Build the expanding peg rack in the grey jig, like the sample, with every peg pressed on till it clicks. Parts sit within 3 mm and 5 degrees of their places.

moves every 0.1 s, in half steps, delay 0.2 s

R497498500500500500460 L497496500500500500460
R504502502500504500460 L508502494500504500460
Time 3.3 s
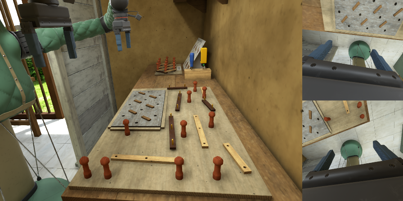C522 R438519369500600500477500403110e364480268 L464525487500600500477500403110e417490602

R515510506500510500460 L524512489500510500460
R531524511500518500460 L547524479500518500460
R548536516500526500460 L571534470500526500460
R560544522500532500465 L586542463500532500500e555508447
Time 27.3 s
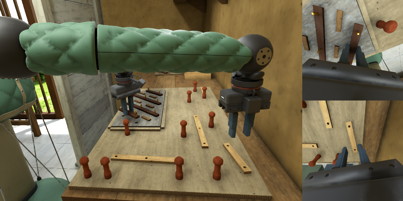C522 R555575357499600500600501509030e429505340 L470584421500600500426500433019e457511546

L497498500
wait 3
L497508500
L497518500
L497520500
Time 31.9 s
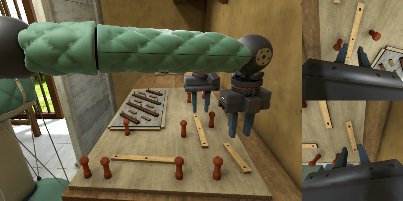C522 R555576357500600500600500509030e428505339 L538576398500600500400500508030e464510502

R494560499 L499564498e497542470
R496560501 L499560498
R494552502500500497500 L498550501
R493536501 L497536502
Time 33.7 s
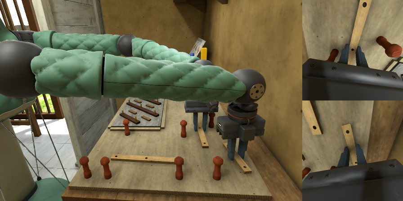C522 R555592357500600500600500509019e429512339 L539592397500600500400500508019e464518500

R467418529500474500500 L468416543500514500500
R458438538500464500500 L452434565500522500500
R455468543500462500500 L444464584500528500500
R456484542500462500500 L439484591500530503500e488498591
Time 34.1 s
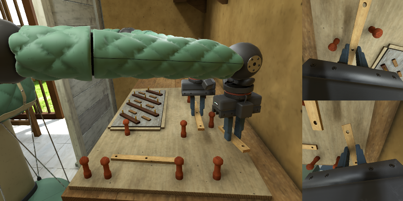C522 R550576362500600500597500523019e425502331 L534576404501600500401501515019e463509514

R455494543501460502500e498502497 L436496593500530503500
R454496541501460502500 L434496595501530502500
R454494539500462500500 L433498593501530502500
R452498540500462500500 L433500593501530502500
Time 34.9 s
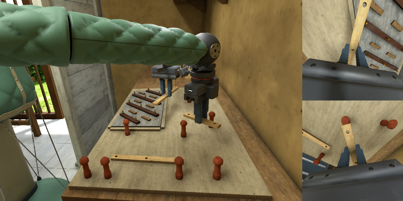C522 R531573379501600500569500572019e419496320 L508573442501600500417501555019e451507559

R451500538500462500500 L435500592500530500500
R457490539500462500500 L437496588501530502500
R454498539501460502500 L437508585501528502500
R455498540501460502500 L447516575501524502500
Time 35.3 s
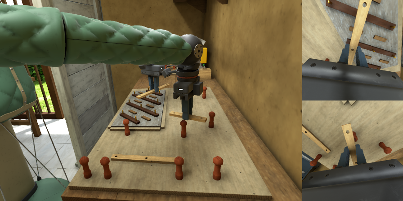C522 R522573387500600500547500588019e417495317 L495573461501600500431501572019e440507578

R454498539500462500500 L465524550501516502500
R454498539500462500500 L480526526501510502500e490512513
R456498537500462500500 L491516507500504500500e500506500
R456498537501462502500
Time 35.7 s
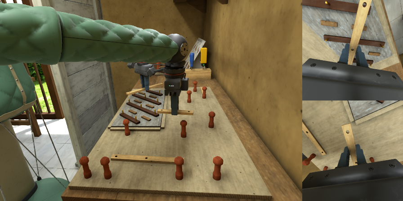C522 R513573396500600499520500598019e416495315 L485578475500600500442500582019e432510589

R454498539500462500500
R452496540500460500500 L497496500
R452494540500460500500
R452496540501460502500
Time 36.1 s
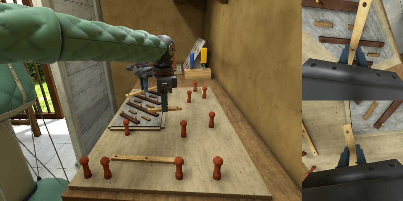C522 R504574404500600500492500600019e416494315 L485579475500600500443500582019e432510590

R455498540501462502500
R455504540500462500500e511508517
R457508536500464500500e511508517
R460514534500466500500
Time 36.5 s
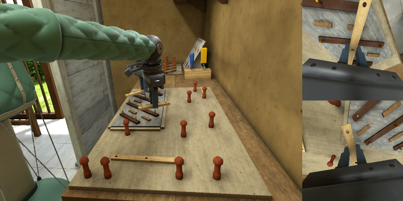C522 R495574413500600500464500593019e417494316 L485579476500600500443500582019e432510590

R470520523500476500500
R481526515500486500500
R489516506503494500500
R494506502
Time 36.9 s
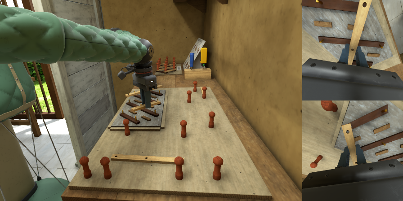C522 R488578419500600499445501584019e418496317 L485579476500600500443500582019e432510589

hold
hold
R499506498 L499506498
R499514498 L499516498
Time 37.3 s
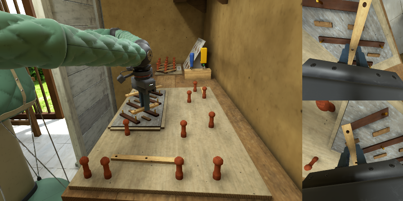C522 R488580420500600500444500583019e418497317 L485579475500600500443500582019e432510590

R498518497 L498520497
R498516497499498498500 L498516497
R496518498 L496518498
R497520500 L497520500
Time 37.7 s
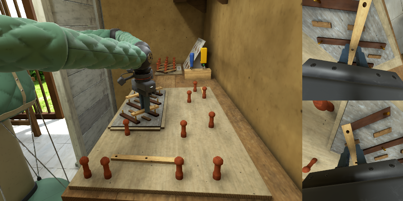C522 R488583420500600500444500583019e418499317 L485583475500600500443500582019e432512589

R497520500 L497520500
R499518498 L499516498
R499510498
hold
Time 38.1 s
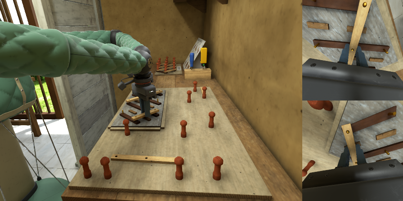C522 R488587420500600500443500582019e419502318 L485588475500600500443500582019e432514589

hold
L497498500
R497496500500500500511 L497498500500502500511
hold
L496496498500500500500
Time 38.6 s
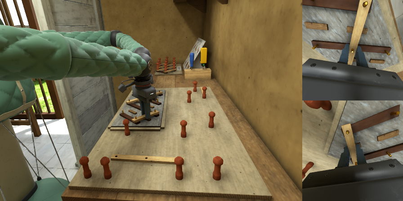C522 R488589420500600500443500582019e419502318 L485589475500600500443500582019e432514589

hold
R498494497 L499494498
R498480494500502500500 L503478500500498500500
R499464488500504500500 L512458503500496500500e508484491
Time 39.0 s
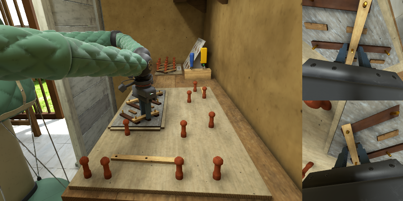C522 R488588420500600500443500582030e419502318 L485588475500600500444500583030e432514589

R498448468500512500500e491476489 L539444510500488500500
R497444444500520500500e481472472 L566440517500482500500
R501450420500528500500e471480457 L593452524500474500500
R500470406500534500500 L605472530500470500500
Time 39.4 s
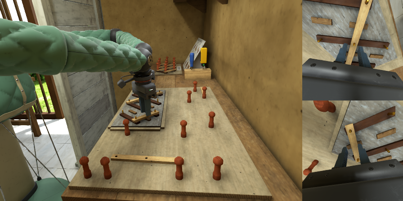C522 R488581415500600500448500585030e415496313 L491580477500600500439500579030e433509588

R502484402500536500500 L610488530502468499500
R500490403500536500500 L610492530502468499500
R499494404500534500500 L609496532502468499500
R499496404500534500500 L609496532500468500500e535506450
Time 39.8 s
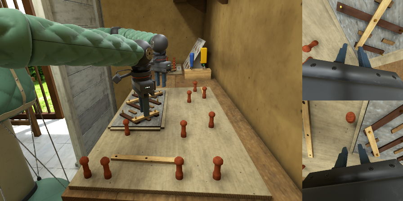C522 R488575396500600500470500595030e406494300 L513575483500600500423500564030e437509583

R499496404500536500500 L609496532500468497500e542504440
R499496404500536500500 L610496530500470497500e542502434
R500498409500532500500 L611498532502470499500
R501496420500528500500 L610494530502468499500
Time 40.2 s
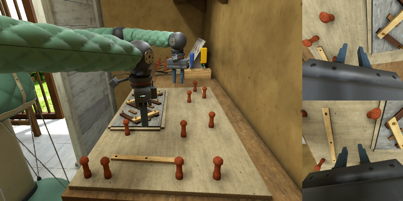C522 R489575376500600500496500600030e397494289 L536575490499600500411500545030e443509574

R500496439500522500500e486504485 L606498531500468497500
R499498460500516500500 L595498527500472497500
R498496478 L576496522500478497500
L548496513502486499500
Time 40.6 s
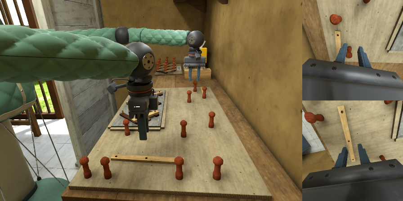C522 R489575362500600500514500599030e391494284 L559575497499600499403499524030e451510560

L523496507
hold
hold
hold
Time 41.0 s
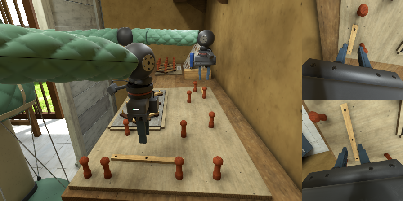C522 R489575360500600500516500599030e390494283 L569575499499600500401499516030e453510554

R499514498 L496514498502498499500
R499532498 L496532498
R498554497 L496552498e511528469
R499562498 L499560498
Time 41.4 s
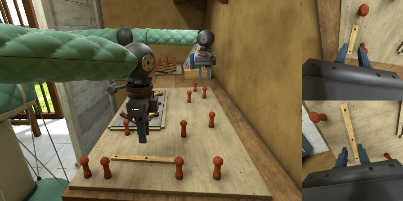C522 R489577360500600500516500599030e391496284 L568577499500600500401500515030e453512554

R497560500 L499558498
R496554501 L496552498
R496534498 L496532498
R496520498 L494518499
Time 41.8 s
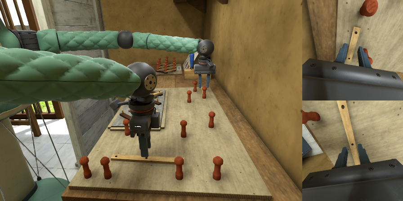C522 R489590360500600500516500599030e392501284 L569590499500600500401500515030e454517553

L497504500
R499500498
hold
R499498498500500500470 L497496500499500498470
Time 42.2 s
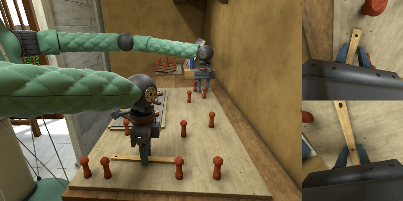C522 R489594360500600500516500599030e393503284 L569594499500600500401500515030e454519553

hold
L497496500
hold
hold
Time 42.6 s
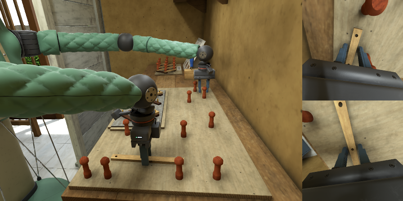C522 R490594360500600500516500599021e393503285 L569594500500600500401500515019e453519553

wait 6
L496494498
hold
hold
hold
R496478501 L497476500
R497456505 L497452500
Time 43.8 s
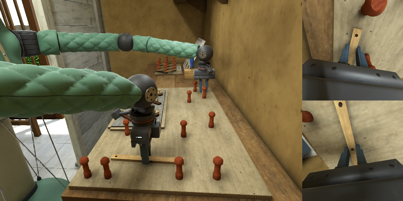C522 R490594360500600500516500599019e393503285 L569594499500600500401500515019e453519553

R495432519499496498500 L496422498
R494422538500490500500 L490406497500502500500
R492424565500482500500 L463414498501508502500e496466511
R490440584500478500500e544478547 L429438500501518502500
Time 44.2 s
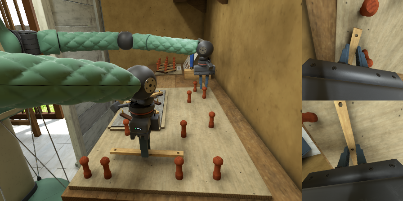C522 R489585362500600500514500599019e393498285 L568584499501600500401501515019e453514555

R488460601500474500500e550480555 L402466501500524500500e469490565
R490470607500472500500 L389482498500528500500e463502570
R485494608501472502500 L382502498500530503500
R490494610500472500500 L382498496500530503500
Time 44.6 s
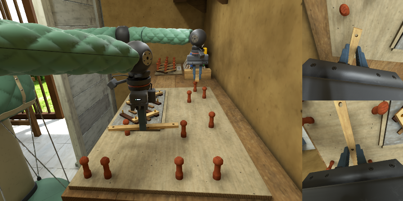C522 R487573381500600500498500600019e401492294 L553573499501600500404501528019e445508571

R489498605500472500500 L382498496500530503500
R487500610500470500500 L378498497501530502500e461504554
R487498610502470499500 L378498497500530500500e461502551
R487498610502472499500 L379498498498530501500e461504548
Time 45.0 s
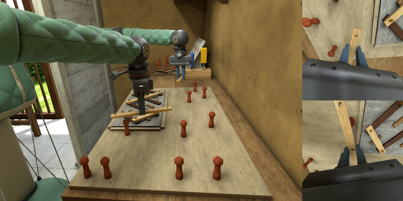C522 R485573403500600499477501597019e411492307 L530573499501600500412500548019e434509586

R488500608500472500500 L382500498500530503500e462508542
R489502605500472500500 L384498497501530502500e464506538
R489510600502474499500 L382498496501530502500e463504537
R489518590502476499500 L379498495500530503500e463504534
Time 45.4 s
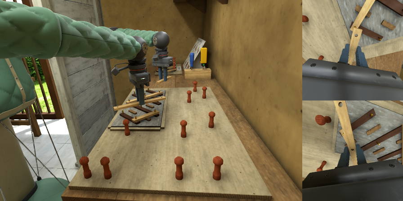C522 R483574427500600499457501590019e420493322 L505573499501600500424500565019e424509598

R491522563500484500500 L387504495500528503500e466506532
R493522533500490500500 L404512497498524501500
R497514510 L436524497500516500500
R498504501 L470530498
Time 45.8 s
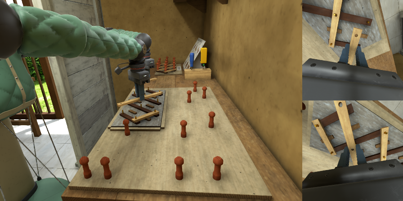C522 R482578443500600499445501583019e426496333 L482574498500600500439500579019e415509606

L490522497501502502500
hold
R497496500 L499498498
hold
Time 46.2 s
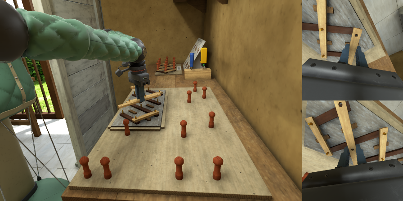C522 R482580444500600499443501582019e426497334 L476579498500600501443499582019e414511607

hold
hold
hold
R498498497
